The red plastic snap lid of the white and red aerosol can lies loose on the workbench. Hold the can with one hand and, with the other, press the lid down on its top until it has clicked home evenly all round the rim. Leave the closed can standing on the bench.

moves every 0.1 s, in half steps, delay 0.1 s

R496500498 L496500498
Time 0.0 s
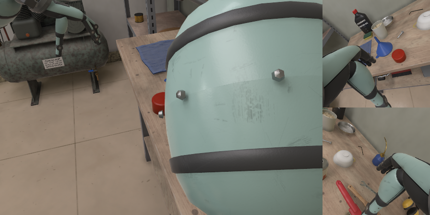C537 R535555328501600500581500559096t515488623i521606624m504606625r487607622e505558248 L439578432499600500419500441096t515512623i521394624m504394625r487393622e349569440

R500508504504500502500 L507504500
R506522510509498508500 L526512505
R513540522518498515500 L548524511
R521558532525498520500 L567536516
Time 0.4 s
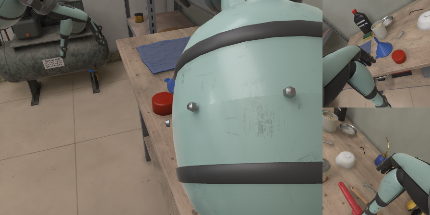C537 R536560332494600507580500559096t515488623i521606624m504606625r487607622e506562248 L445581434499600500419499441096t515512623i521394624m504394625r487393622e353570440

R523568535527496523500 L577542517
R519568537529496522500 L577544517
R515568538529496522500 L575544517
R515568538529496522500 L573546518
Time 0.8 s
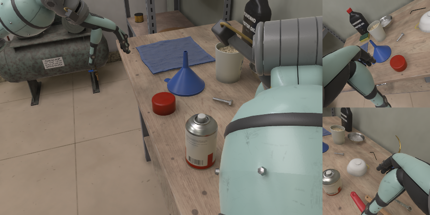C537 R541576341476593527578502562096t515488623i521606624m504606625r487607622e507575245 L463591438499600500419499441096t515512623i521394624m504394625r487393622e366574440

R515568538529496522500 L573546518e569518488
R514570540529496522500 L573550518e572516484
R511570542529498522500 L570550517
R506572543527498523500 L570554517
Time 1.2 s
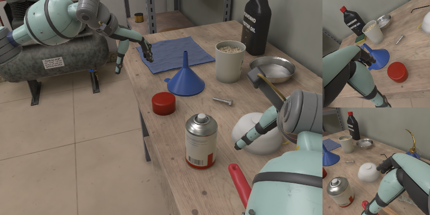C537 R544593353458577547576502565096t515488623i521606624m504606625r487607622e507588246 L482604443499600500419499441096t515512623i521394624m504394625r487393622e379578437

R502566543527496523500 L565554516
R497570546529496522500 L562562515
R493564543528498521500 L551562512
R488552539524498518500 L537558508
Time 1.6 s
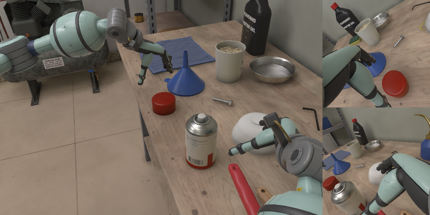C537 R543605362446560559574501568096t515488623i521606624m504606625r487607622e506602250 L494616446499600500419499441096t515512623i521394624m504394625r487393622e390583433

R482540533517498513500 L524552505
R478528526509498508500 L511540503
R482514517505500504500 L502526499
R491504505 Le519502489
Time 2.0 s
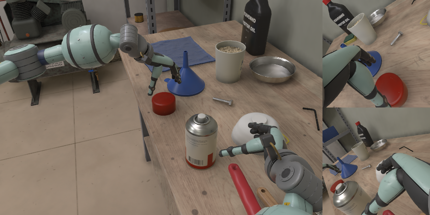C537 R540612369441550563573500569096t515488623i521606624m504606625r487607622e504609254 L498626448499600500419499441096t515512623i521394624m504394625r487393622e393587432

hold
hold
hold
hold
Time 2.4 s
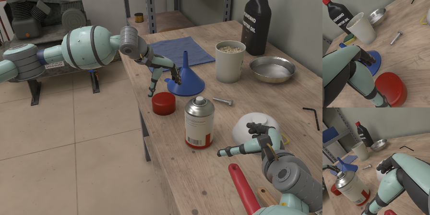C537 R540612369441550563573500569096t515488623i521606624m504606625r487607622e504608254 L498626447499600500419500441096t515512623i521394624m504394625r487393622e393587432

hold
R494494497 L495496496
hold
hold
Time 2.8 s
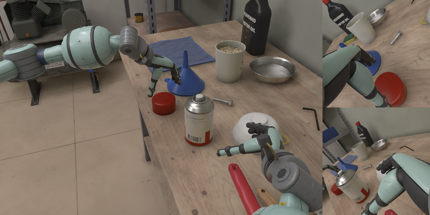C537 R540612369441550563573500569096t515488623i521606624m504606625r487607622e504608253 L497626447499600500419500441096t515512623i521394624m504394625r487393622e393587432

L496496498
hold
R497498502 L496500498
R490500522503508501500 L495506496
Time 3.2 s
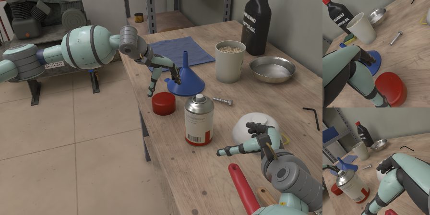C537 R540612369441550563573500569096t515488623i521606624m504606625r487607622e504608254 L497626447499600500419500441096t515512623i521394624m504394625r487393622e392587432

R481504546504516502500 L494512494
R472510560505520504500 L493516492
R469512569506522503500 L494520494
R464520570506522503500 L496520493
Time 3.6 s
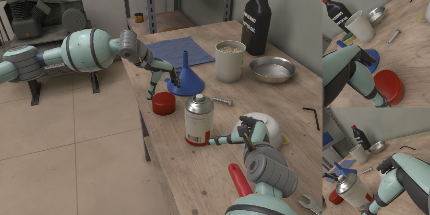C537 R534615385450546574583500556096t515488623i521606624m504606625r487607622e504610258 L497630446499600500419499441096t515512623i521394624m504394625r487393622e392589432

R461524564505522504500 L497520495
R458528564504514502500 L495520496
R460530563503506501500 L495520496
R463530556 L496518498
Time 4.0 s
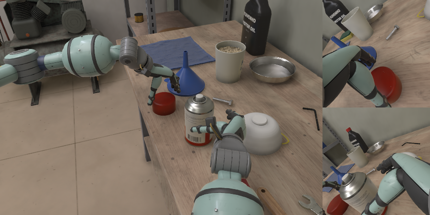C537 R527621398456543579587500549096t515488623i521606624m504606625r487607622e502614268 L497634446500600500419500441096t515512623i521394624m504394625r487393622e391591432

R471526545500502500500 L496516498
R477518532 L498510497
R482512520 L498506497
R487504510
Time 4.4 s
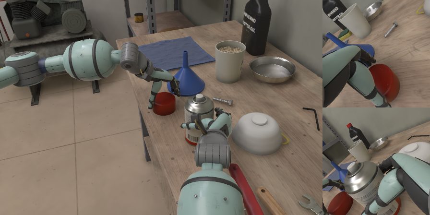C537 R523625406457543579588500548096t515488623i521606624m504606625r487607622e499618275 L497637446499600500419500441096t515512623i521394624m504394625r487393622e391593432

hold
hold
hold
R495498496
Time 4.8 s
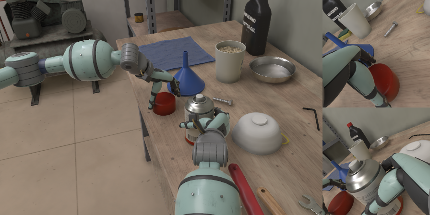C537 R523626407457543579588500548096t515488623i521606624m504606625r487607622e499618276 L497638446499600500419500441096t515512623i521394624m504394625r487393622e391593432

hold
R495500496
L496498498
hold
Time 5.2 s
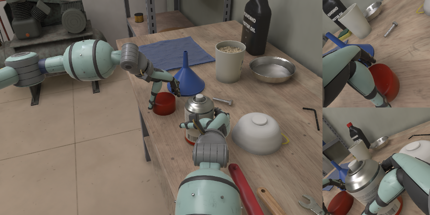C537 R523626406457543579588500548096t515488623i521606624m504606625r487607622e499618276 L497638446500600500419500441096t515512623i521394624m504394625r487393622e391593432

R494498497
hold
Rt500502501i500499501m500498500r500498500 Lt500499501i500501501m500502500r500502500
Rt500505501i500495501m500495500r500495500 Lt500495501i500505501m500505500r500505500
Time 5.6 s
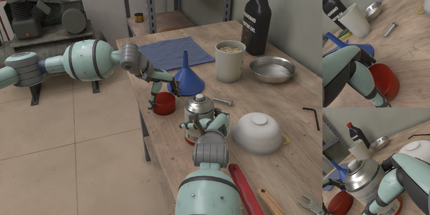C537 R523626406457543579588500548096t515489623i521605625m504605625r488606622e499618275 L497638446500600500419500441096t515511623i521395625m504395625r488394622e391593432

Rt500508501i500492501m500492500r500492500 Lt500492501i500508501m500508500r500508500
Rt500510501i500490501m500490500r500490500 Lt500490501i500510501m500510500r500510500
Rt500510500i500490500m500489500r500489500 Lt500489500i500510500m500511500r500511500
Rt500503500i500496500m500495500r500495500 Lt500495500i500504500m500505500r500505500
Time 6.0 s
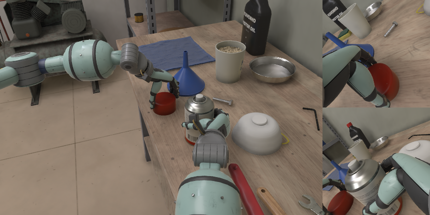C537 R523626406457543579588500548083t515498624i521595625m504595625r488595622e499618275 L497638446500600500419500441081t515502624i521405626m504405625r488405622e391593432

Ri500501500m500499500r500495500 Lt500501500i500499500m500505500r500505500
Rt500504501i500500501m500501500 Lt500496501i500501501m500501500r500504500
Rt500505501 Li500502500
Rt500505501i500497500m500499500r500499500 Lt499494501m500499500
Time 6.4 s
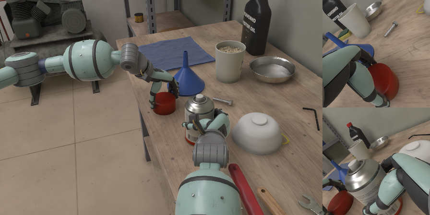C537 R523626406457543579588500548083t515497624i521595626m504595625r487592622e499618275 L497638446500600500419500441080t516501624i521406626m504406625r488411622e391593432

hold
Lm500501500
Ri500499500 Lt500497500m500502500
L496494498
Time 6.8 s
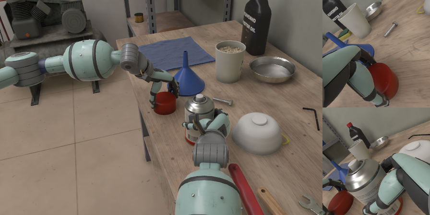C537 R523626406457543579588500548083t515497624i521595625m504595625r487592622e499618275 L497638446499600500419500441080t515500625i521405625m504405625r488411622e391593432

L498478497
L499456494
L502430487
L506412483e536460486
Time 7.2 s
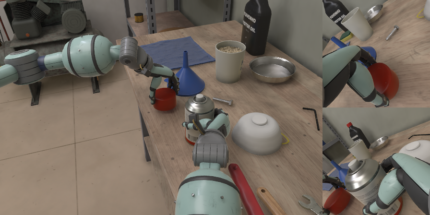C537 R523626406457543579588500548083t515498624i521595625m504595625r487592622e499618276 L497629445500600500419500441080t515500624i521406625m504406625r488411622e392589432

L511408475e538454482
L516410468
L521416460
L526420453
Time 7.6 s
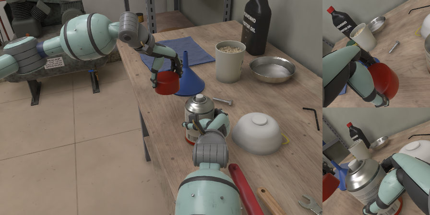C537 R523626406457543579588500548083t515498624i521595625m504595625r487592622e499618276 L501609439500600500419500441080t515500624i521406625m504406625r488411622e398579429

L529428446
L534434439
L538446434
L541456427t502497500
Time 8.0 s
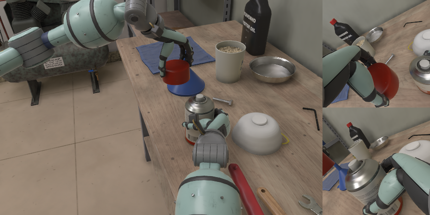C537 R523626406457543579588500548083t515498624i521595625m504595625r487592622e499618276 L510595426499600500419499441080t515500624i521406625m504406625r488411622e409570421

L544472424e564476435
L545484423
L538504434
L527522447t499497501
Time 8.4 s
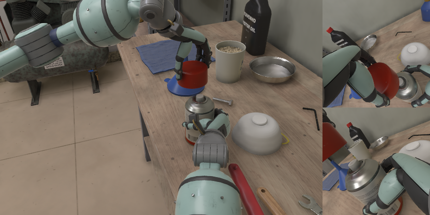C537 R523626406457543579588500548083t515498624i521595625m504595625r487592622e499618276 L520592410499600500419499441080t517500624i521406625m504406625r488411622e419566410

L514532469
L504534484
L500528493501500497500
L497522495
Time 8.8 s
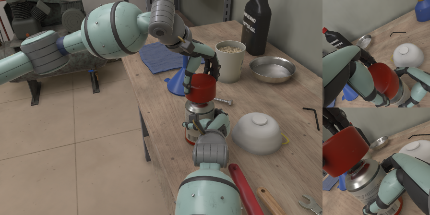C537 R523626406457543579588500548083t515498624i521595625m504595625r487592622e499618276 L523599406500600500419500441080t516501625i521406625m504406625r488411622e422570408

hold
L495502499
hold
hold
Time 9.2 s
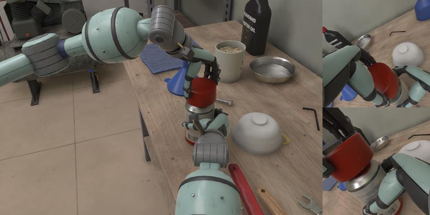C537 R523626406457543579588500548083t515498624i521595625m504595625r487592622e499618276 L523601406500600500420500441080t516501625i521405625m504406625r488411622e421571409

L496508498500500504500
L496518498502500508500
L495520496503500505500
L495518496
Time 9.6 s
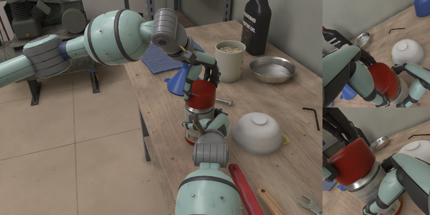C537 R523626406457543579588500548083t515498624i521595625m504595625r487592622e499618276 L523604406496600502420498441081t516501625i521405625m504406625r488411622e422572408

L495512499
L495506499
L496502498
hold
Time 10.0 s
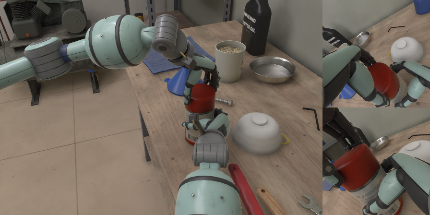C537 R523626406457543579588500548083t515498624i521595625m504595625r487592622e499618275 L522606406497600502420498441081t516501625i521405625m504406625r488411622e422573408

hold
hold
Rt499508501i500495501m500498500 Lt499498500i500501500m500501500
Rt500514501i500492501m500496500r500498500 L495498499t500499500i500501500m500500501
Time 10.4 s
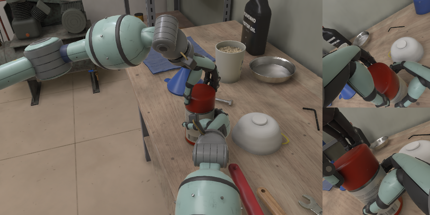C537 R523626406457543579588500548082t515498624i521595625m504595625r487592622e499618276 L523606406497600502420498441081t516501625i521405625m504406625r488411622e422573408

Rt500517501i500491501m500495500r500497500 Lt500501500i500499500m500499500r500499500
L496494498m500499500
L495482496502500499500t500501500i500498500m500499499r500498500
Rr501497500 L493468495502500496500t500501500m500498500r500498500
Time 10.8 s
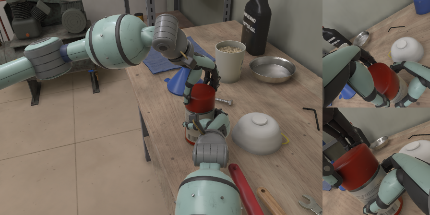C537 R523626406457543579588500548081t515499625i521594626m504594625r487592621e499618276 L522604406497600502420499441083t516503624i521404625m504405625r488410622e422573408

L498462501502500492500t500505500i500494500m500494500r500494500e509484488
L509464508505500488500t500506499i500493500m500493500r500490500
L526472522508500486500t500505500i500495500r500489500
L540482532507500484500
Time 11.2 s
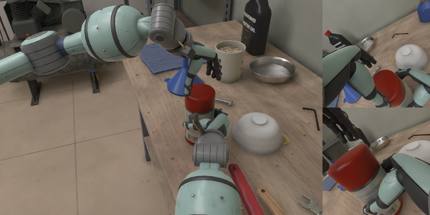C537 R523626406457543579588500548081t515499625i521594626m504594625r488592621e499618275 L526597409505600506420508441096t516508624i521396625m504398625r488400622e422569407

L537492532507502484500
L528498525506502487500
L513500514
hold
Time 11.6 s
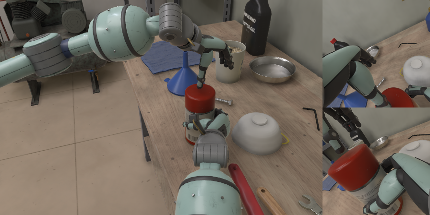C537 R523626406457543579588500548081t515499625i521594626m504594625r488592621e499618275 L534596415513599510420516442096t516509624i521397625m504397625r488397622e424570405

hold
hold
L495500496
L495504496
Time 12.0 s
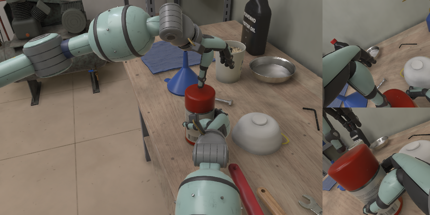C537 R523626406457543579588500548081t515499625i521594626m504594625r488592621e499618275 L534597415513599510420517442096t516509624i521397625m504397625r488397622e424570405

L495508496
L495508496
L494508497
L494510497
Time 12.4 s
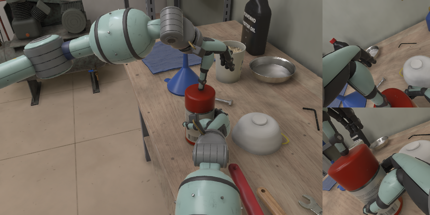C537 R523626406457543579588500548081t515499625i521594626m504594625r488592621e499618276 L534599415513599510420517442096t516509624i521397625m504397625r488397622e424571405

L495510499t499500500
L496516498
L496520498t499499500
L496522498
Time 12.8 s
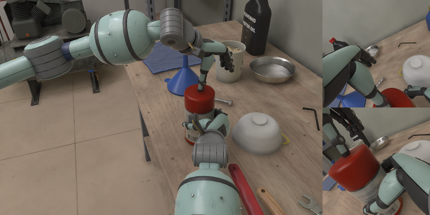C537 R523626406457543579588500548081t515499625i521594626m504594625r488592621e499618276 L534599415513599509420516442096t515510624i521397625m504397625r488397622e424571405

L495526499
L495532499t499497501
L497536499
L497540499
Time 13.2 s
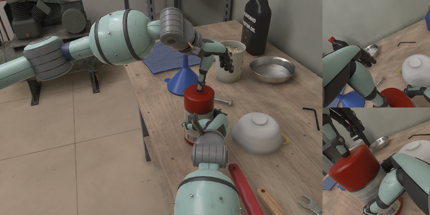C537 R522626406457543579588500548080t515498624i521594626m504594625r488592621e499618276 L533599415512599508420515441096t515511624i521397625m504397625r488397622e425572404

L497544499t499496501
Rt502516501i499492501r500497500 L498548501t500496501
L498552501
R500502500 L498504501500500500500t500495501
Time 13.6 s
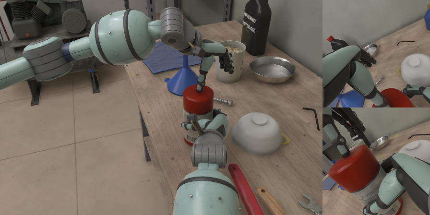C537 R522626406457543579588500548081t514497624i520592626m504593625r488591621e499618276 L533600414511599507420513441096t514512623i521397625m504397625r488397622e425572404

R501502502 Lt500494502
hold
L494502497t501500500
hold
